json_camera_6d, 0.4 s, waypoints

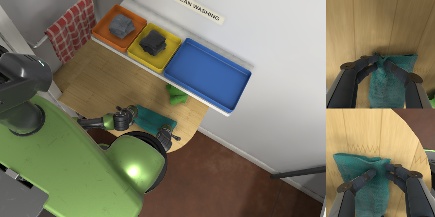R 6 151 1305, -6 24 97, -36 90 -24, 19, tips 0 -19 145, 12 17 146, -12 17 146. L -174 55 1320, -5 24 97, 48 -84 24, 13, tips 0 16 144, 12 -14 145, -12 -13 146. Base. Camera 1284, 11 -36 -93
{"right": {"position": [0.006, 0.151, 1.305], "rotation": [0.932, 0.361, -0.028, -0.357, 0.902, -0.243], "gripper": 0.019, "thumb": [0.000, -0.019, 0.145], "index": [0.012, 0.017, 0.146], "middle": [-0.012, 0.017, 0.146]}, "left": {"position": [-0.174, 0.055, 1.320], "rotation": [-0.876, -0.476, 0.079, 0.480, -0.845, 0.236], "gripper": 0.013, "thumb": [0.000, 0.016, 0.144], "index": [0.012, -0.014, 0.145], "middle": [-0.012, -0.013, 0.146]}, "base": [0.000, 0.000, 0.000]}

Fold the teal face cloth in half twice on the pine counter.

{"right": {"position": [0.004, 0.153, 1.306], "rotation": [0.932, 0.361, -0.028, -0.356, 0.902, -0.243], "gripper": 0.021, "thumb": [0.000, -0.020, 0.145], "index": [0.012, 0.018, 0.146], "middle": [-0.012, 0.018, 0.146]}, "left": {"position": [-0.176, 0.058, 1.320], "rotation": [-0.876, -0.476, 0.079, 0.480, -0.845, 0.237], "gripper": 0.015, "thumb": [0.000, 0.017, 0.145], "index": [0.012, -0.015, 0.146], "middle": [-0.012, -0.014, 0.146]}, "base": [0.000, 0.000, 0.000]}
